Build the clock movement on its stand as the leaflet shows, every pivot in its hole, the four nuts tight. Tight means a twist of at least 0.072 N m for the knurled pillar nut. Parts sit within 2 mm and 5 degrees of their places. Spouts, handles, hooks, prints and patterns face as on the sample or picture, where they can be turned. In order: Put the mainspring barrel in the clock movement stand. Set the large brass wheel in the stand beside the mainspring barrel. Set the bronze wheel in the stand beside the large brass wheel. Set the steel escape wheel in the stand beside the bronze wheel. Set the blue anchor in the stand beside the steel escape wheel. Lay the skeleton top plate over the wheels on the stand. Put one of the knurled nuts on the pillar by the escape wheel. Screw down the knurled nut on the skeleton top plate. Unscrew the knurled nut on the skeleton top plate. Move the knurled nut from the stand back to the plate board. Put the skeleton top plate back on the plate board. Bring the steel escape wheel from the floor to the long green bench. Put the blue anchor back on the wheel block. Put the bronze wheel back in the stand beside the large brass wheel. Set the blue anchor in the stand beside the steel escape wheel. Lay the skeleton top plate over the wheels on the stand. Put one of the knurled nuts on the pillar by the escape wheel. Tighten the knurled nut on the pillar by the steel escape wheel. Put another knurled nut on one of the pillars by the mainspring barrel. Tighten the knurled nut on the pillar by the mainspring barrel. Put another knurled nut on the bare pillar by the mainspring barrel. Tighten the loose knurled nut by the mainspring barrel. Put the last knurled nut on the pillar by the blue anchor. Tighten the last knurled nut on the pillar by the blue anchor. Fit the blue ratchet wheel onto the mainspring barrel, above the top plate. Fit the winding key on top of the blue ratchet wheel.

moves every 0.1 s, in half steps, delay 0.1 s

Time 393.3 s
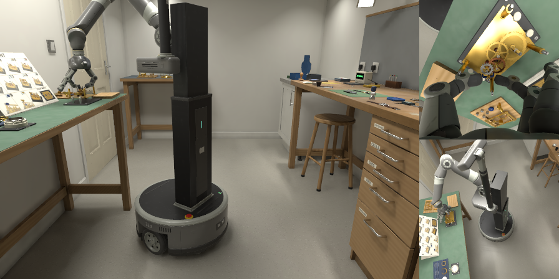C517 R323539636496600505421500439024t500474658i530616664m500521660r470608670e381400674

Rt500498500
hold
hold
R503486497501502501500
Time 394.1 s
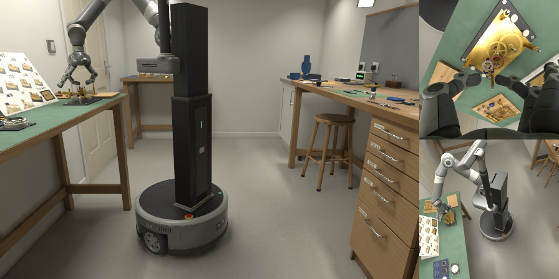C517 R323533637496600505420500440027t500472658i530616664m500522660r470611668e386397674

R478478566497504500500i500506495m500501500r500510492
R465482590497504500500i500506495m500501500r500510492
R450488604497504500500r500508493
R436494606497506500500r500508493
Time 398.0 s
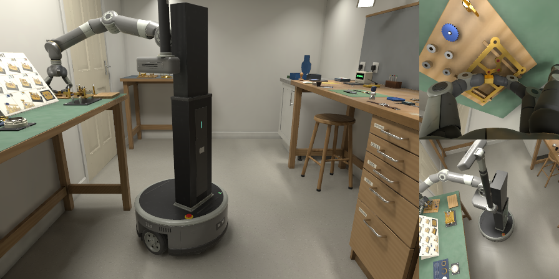C517 R261553685496600498414495450014t500479658i530624657m500517660r470622660e357448688

Rt500510494i500493506m500482489r500492506
R500498500t500511495i500492506m500482490r500491507
R500486500t500511495i500492506r500492506
R504472496i500492506r500492505
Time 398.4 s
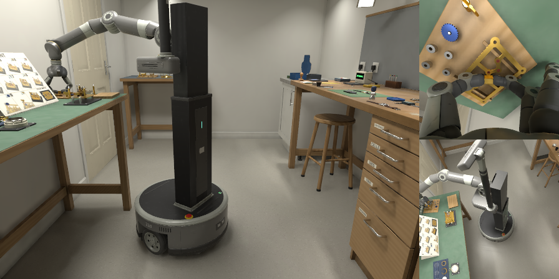C517 R261553685496600498414495450012t500480657i530615665m500515659r470613666e357448688

R517462486500512500500i500492505r500495503
R529460475500528500500i500492505r500496503
R537462467500550500500i500494504r500494503
R544468463500568500500i500494503r500496502
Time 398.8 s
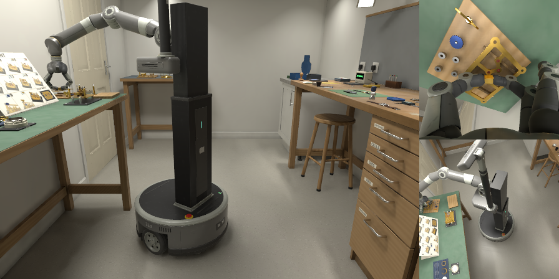C517 R266545681495600499407495464011t500480657i530605671m500515659r470607671e361436688

R547470457500574500500i500496502r500501499
R552470453499574499500e526436478
R557470447499574499500i500497501e529436472
R562470446500576500500e530434465
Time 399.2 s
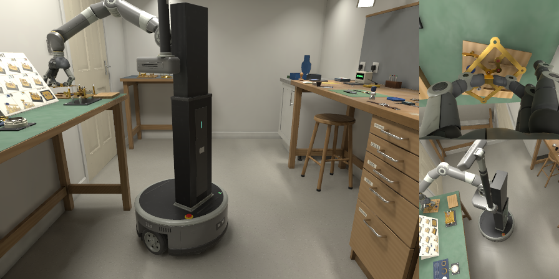C517 R277539671495600502402494519011t500480657i530601674m500515659r470602674e367420682

R566470442500578500500i500497501e533434457
R567470437499578499500i500496501
R569472439499578499500
R567474437499578499500
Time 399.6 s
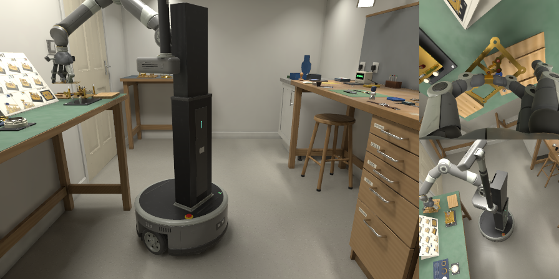C517 R291532658496600504430494571011t500480657i530595676m500515659r470603674e375406672

R567476437499578499500
R567478440499578499500
R565480443499578499500
R560482444499576499500
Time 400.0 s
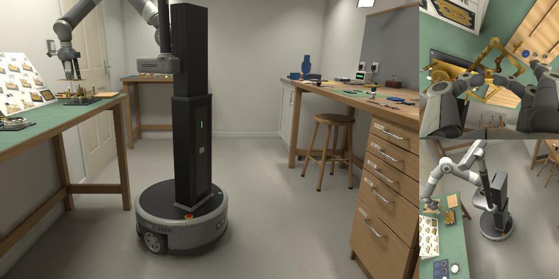C517 R306527645499600505483495598011t500480657i530594676m500515659r470603674e383396660

R557486447499576499500
R552490453500576497500e525478468
R545492460500576497500e519484473
R540496467500576500500e519486473
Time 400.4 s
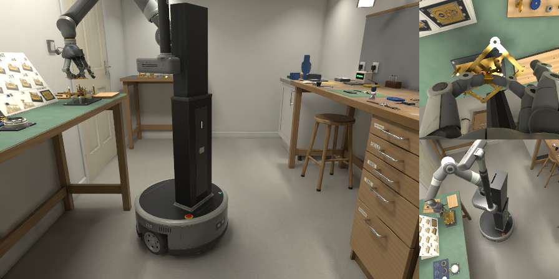C517 R319525633502600505541495591011t500480657i530594676m500515659r470603674e389391652

R532502472500564500500
R526508478499546499500
R514514486499526499500
R506518497
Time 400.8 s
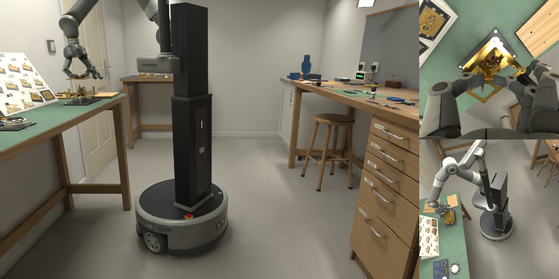C517 R325526628504600503575495566011t500480657i530594676m500515659r470603674e391390648

R500512500
hold
hold
hold
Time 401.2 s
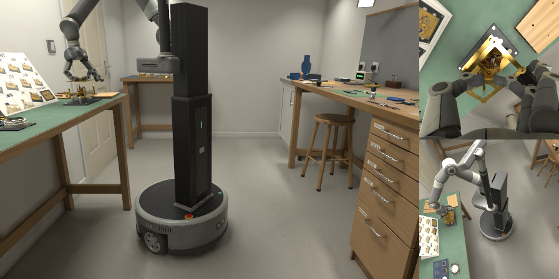C517 R325528627505600503576495565011t500480657i530594676m500515659r470603674e390390648

R503510497500500503500
R506522497500502503500
R504522499
R500518500
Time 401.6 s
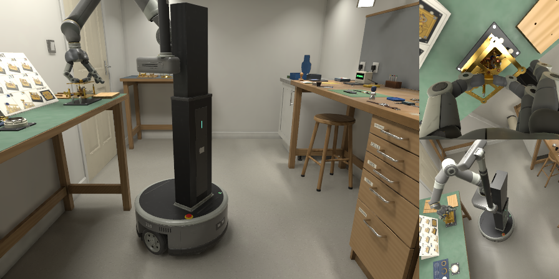C517 R326532627503600503577496564011t500480657i530594676m500515659r470603674e388391648

R500516500
R501516501
R501516501
R500516500
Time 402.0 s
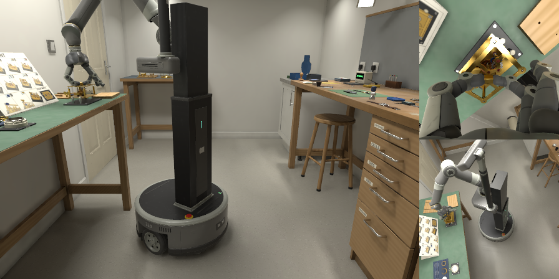C517 R326536627503600503577496564011t500480657i530594676m500515659r470603674e386393647

R500508500
hold
hold
R500500500t500505498m500490496r500503498
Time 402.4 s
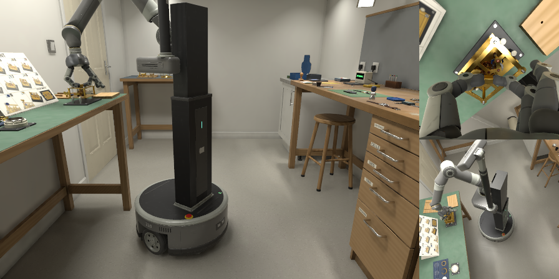C517 R326537627503600503577496564011t500480657i530594676m500515659r470603674e385393647

Rt500500499m500499500r500501500
Rt500498500m500501500
Rt500497500m500502500
Rt500497500m500503500r500501500
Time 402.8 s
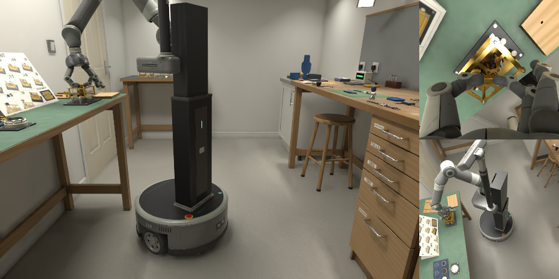C517 R326537627503600503577496564017t500477657i530594676m500518660r470603673e385393647

Rt500496500i500502499m500504499
Rt500498500i500506498m500504500r500503498
Ri500517491m500503500r500509494
Ri500520489r500515489
Ri500519488r500511492
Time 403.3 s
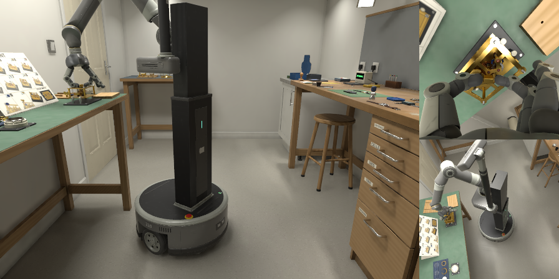C517 R326537627503600503577496564023t500475657i530605671m500522660r470607671e385393647

R501492501i500513490r500513489
R501480501i500508493r500512490
R497474508500494500500i500505496r500510492
R488474522500484500500i500505496r500508494
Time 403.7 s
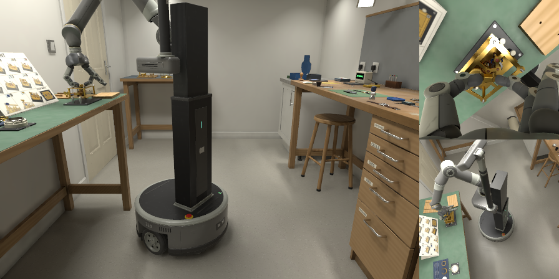C517 R326534627503600503576496564024t500475657i530619662m500522660r470617663e388392648

R477478545500468500500i500505496
R463484572500448500500r500504496
R452490591500432500500i500501499
R447498601500426500500r500503497e482520568
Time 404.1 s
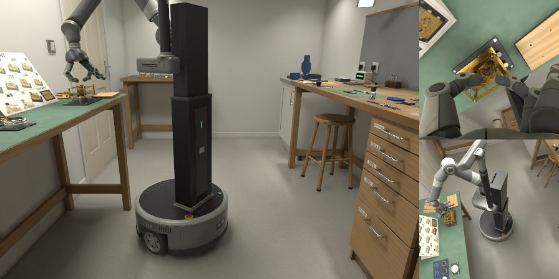C517 R320530639502600504553496585024t500475657i530624657m500522660r470622659e387392656

R445502604500424500500r500505496
R446506605500424500500
R446508605499424501500r500502498
R446512605499424501500
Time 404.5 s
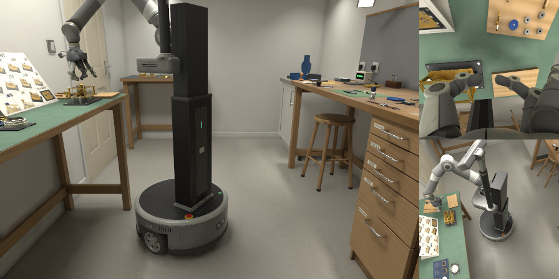C517 R308530662500600504497496600024t500475657i530625657m500522660r470625657e382399672

R446516605501422501500
R447524604501422501500
R450528595500428500500
R462534579500444500500e479556559
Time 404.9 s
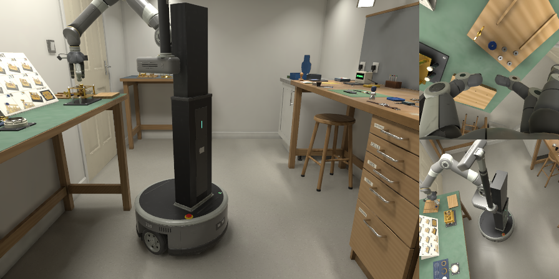C517 R296535685498600503442497581024t500475657i530625657m500522660r470625657e377410687

R472538552501462501500
R485534525500480503500
R496524504
R501512499501500501500
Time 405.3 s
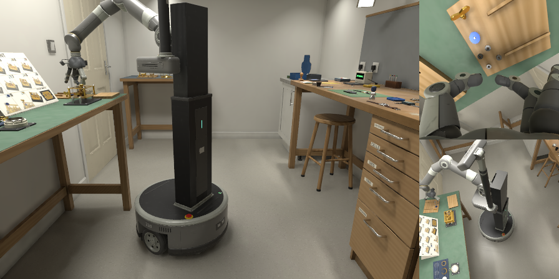C517 R290542695498600501423497564024t500475657i530625657m500522660r470625657e374418693

hold
hold
hold
hold
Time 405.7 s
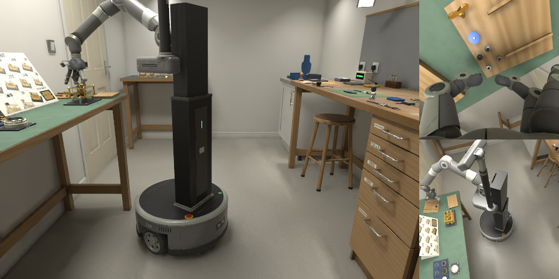C517 R291543695497600502424497564024t500475657i530625657m500522660r470625657e374418693

R499514501t500502500m500498500
R497530503t500501500i500499501m500498499
R499540501t500504499i500496503m500494498r500496504
R500540500t500501500i500499500m500498499r500499500
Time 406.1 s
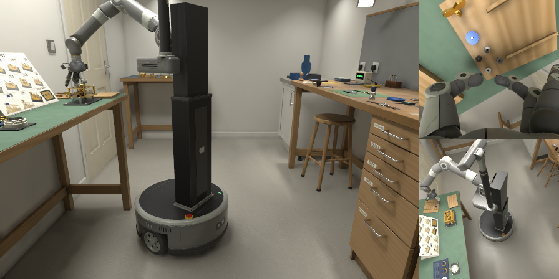C517 R290549695497600502424497564020t500476657i530623658m500520659r470624658e372421694

R500532500t500503499i500497502m500495498r500496503
R499522501t500500501i500503498m500502502r500502498
R500512500
Rm500503502
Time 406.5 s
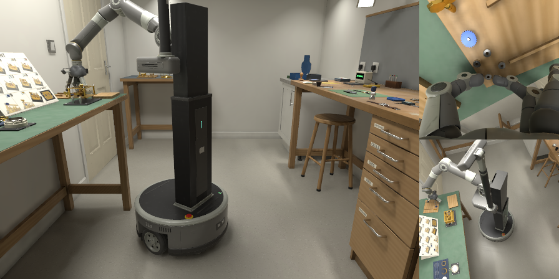C517 R290554695497600502424497564017t500478658i530625657m500519660r470623658e370424694

hold
Rr500501499
Rt500505500m500495500
Rt500506500
Rm500495500
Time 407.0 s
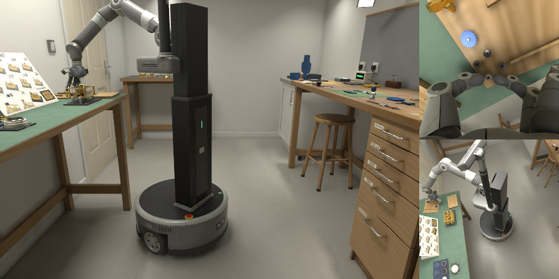C517 R290554695497600502424497564012t500481658i530624657m500516660r470625657e370424694

Rt500504500m500495500
Rt500503500m500495500
Rt500499499m500498498r500499501
Rt500501498i500496503m500495497r500495505
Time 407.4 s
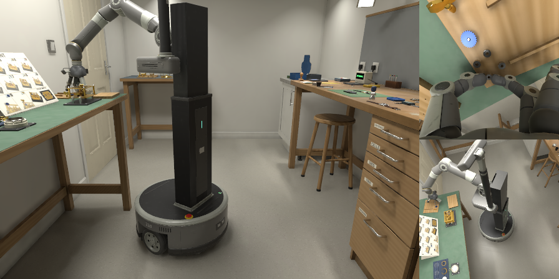C517 R290554695497600502424496564008t500483659i530624657m500514661r470625657e370424694

Ri500492506r500493506
R501498501t500503498i500492507m500495498r500493506
R500486500i500495504r500492506
R503472497i500498501m500496498r500492506
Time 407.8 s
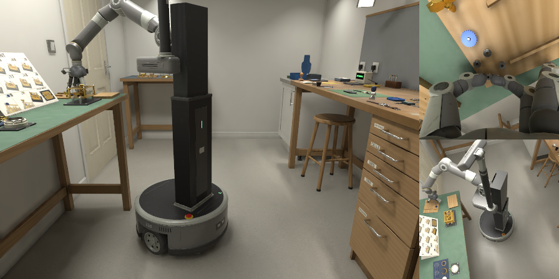C517 R290553695497600502424497564007t500482658i530614666m500513660r470617664e370423694

R516456482i500498501r500492506
R530444465501498499500i500499501r500492505
R546438447i500495503e540436478
R559440429500496500500
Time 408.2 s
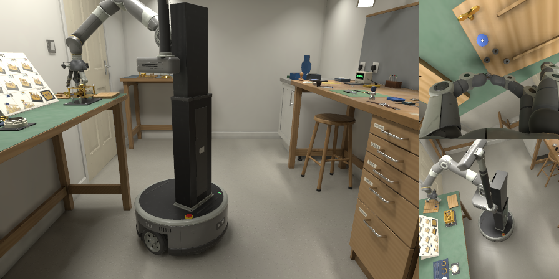C517 R296541688497600503423496564007t500482658i530611668m500513660r470607671e377412690

R566448422i500497502r500496502
R569454416499496499500i500497502r500495502
R571460415
R572464413500496497500i500498501r500497502
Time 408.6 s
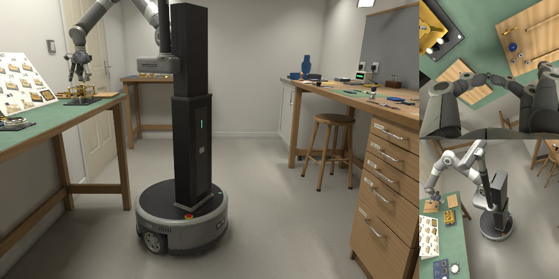C517 R311531670496600503421495562007t500482658i530606671m500513660r470601673e388397681

R575470414500494497500
R574474412
R569480416499496499500i500499500e540468467
R563488425499496499500
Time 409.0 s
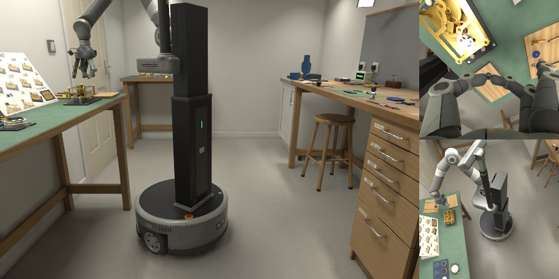C517 R327525651496600503419495559007t500482658i530604672m500513660r470600674e398388671

R550500443i500498501
R533508460499498499500i500496502
R516516479
R504520493
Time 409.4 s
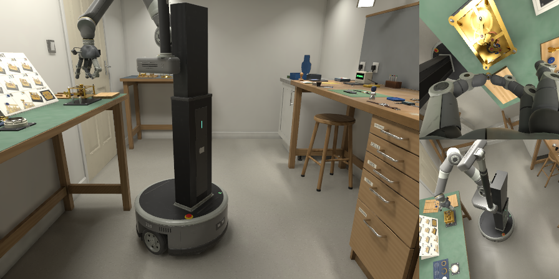C517 R336526642497600503418496558007t500482658i530601674m500513660r470600674e400386667

R500514500
hold
hold
hold
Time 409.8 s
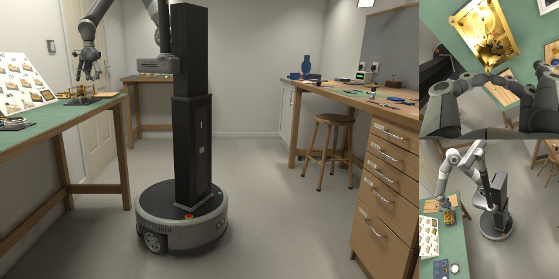C517 R336528642497600502418496558007t500482658i530600674m500513660r470600674e399386667

R500512500
R500526500499498499500
R500528500
R500520500499500501500
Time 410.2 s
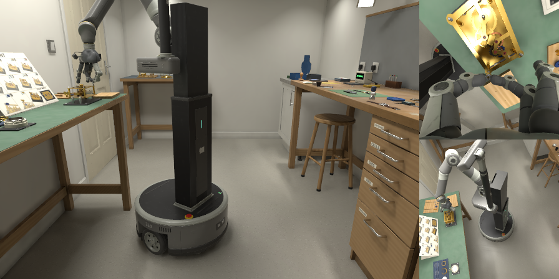C517 R336532642498600502418497557007t500482658i530600674m500513660r470600674e396388668

R500510500
hold
R500502500
hold
R500500500
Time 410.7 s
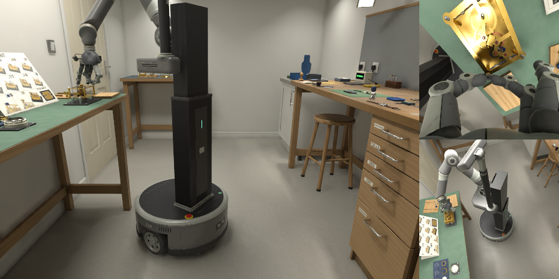C517 R336534642497600501418497557008t500482657i530600674m500513660r470600674e395389668

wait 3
Rt500503499
Rt500501500m500498500
Rt500499500m500501500
Rt500498500m500502500
Rt500496500m500504500
Rt500496500i500506497m500505500r500506497
Ri500515491m500504500r500515491
Rt500499500i500516490m500503500r500516490
Ri500515489r500513491
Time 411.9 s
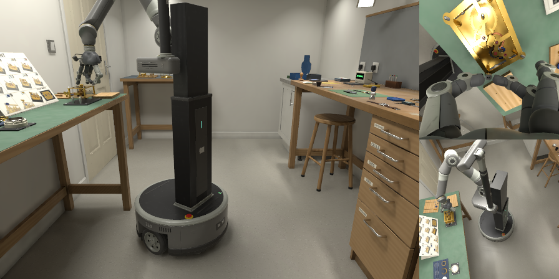C517 R336534642497600501418497557016t500478657i530610669m500518660r470610669e395389668

R507504510500500497500i500511491r500509493
R512508521497500494500r500506495
R508506520496500496500i500504496r500505495
R497502511i500502498r500504496
